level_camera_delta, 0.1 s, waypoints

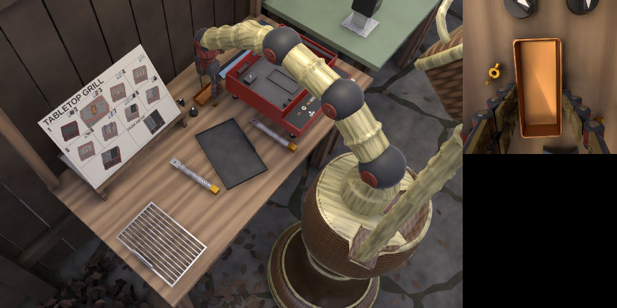R -96 1383 1109, 0 100 0, -77 0 64, 55. Base. Camera 2218, 0 87 50, 100 0 0

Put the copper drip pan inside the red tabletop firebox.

R500410500499502500490
